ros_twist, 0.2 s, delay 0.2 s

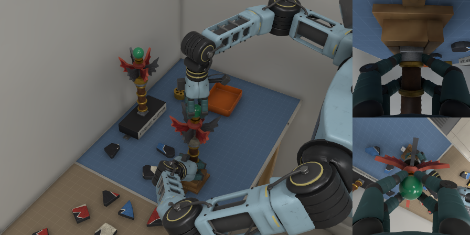R 460 -42 313, 0 0 -100, -59 80 0, 8, tips 20 -12 129, 19 12 130, -19 11 129, -19 -12 130. L 460 -52 69, -1 -80 -60, 100 0 -1, 24, tips 19 20 129, 19 -20 130, -19 -5 125, -19 5 125. Base. Camera 76 737 1107, 36 -63 -68, -87 -50 0

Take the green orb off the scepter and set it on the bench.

right_twist: {linear: {x: 0.000, y: 0.000, z: 0.044}, angular: {x: 0.00, y: 0.00, z: 0.00}}
right_gripper: {position: 0.000}
right_thumb: {thumb_x: -0.001, thumb_y: -0.018, thumb_z: 0.009}
right_index: {index_x: 0.000, index_y: 0.028, index_z: 0.014}
right_middle: {middle_x: 0.000, middle_y: 0.026, middle_z: 0.013}
right_ring: {ring_x: 0.000, ring_y: -0.030, ring_z: 0.014}
left_twist: {linear: {x: 0.000, y: 0.000, z: 0.000}, angular: {x: 0.00, y: 0.00, z: 0.00}}
left_gripper: {position: 0.009}
left_thumb: {thumb_x: 0.000, thumb_y: 0.000, thumb_z: 0.000}
left_index: {index_x: 0.000, index_y: 0.000, index_z: 0.000}
left_middle: {middle_x: 0.000, middle_y: 0.000, middle_z: 0.000}
left_ring: {ring_x: 0.000, ring_y: 0.000, ring_z: 0.000}
cmd_vel: {linear: {x: 0.000, y: 0.000}, angular: {z: 0.00}}
